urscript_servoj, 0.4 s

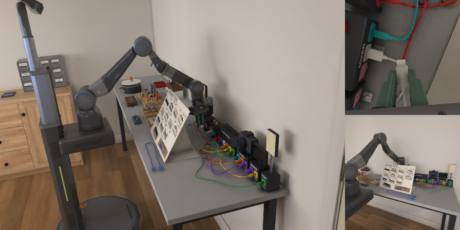R joints 14 60 65 -7 52 62, 654 -238 890, 3 -10 -99, -96 -30 0, 16. Torso joints 513. Base. Camera -18 -1761 1619, 29 88 -37, 94 -34 -7
servoj([0.2482, 1.0450, 1.1281, -0.1162, 0.9129, 1.0907])
rq_move(219)
set_torso([0.513])
set_base([0.000, 0.000, 0.0000])

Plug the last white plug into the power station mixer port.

servoj([0.3861, 1.0960, 1.0219, -0.0597, 0.8903, 0.3787])
rq_move(255)
